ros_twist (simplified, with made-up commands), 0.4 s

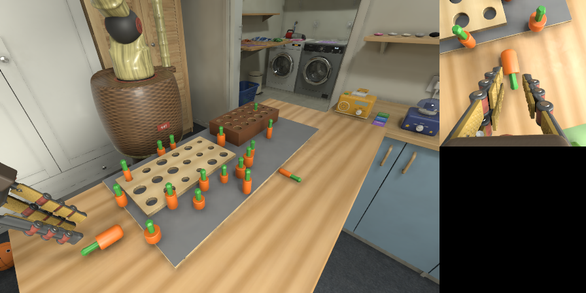R 573 -406 95, 8 43 -90, 99 -16 1, 29. Camera 933 -354 419, -61 57 -55, 69 72 -2

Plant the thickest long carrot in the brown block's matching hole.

twist: {linear: {x: 0.003, y: -0.033, z: -0.064}, angular: {x: 0.14, y: -0.01, z: 0.31}}
gripper: {position: 0.029}
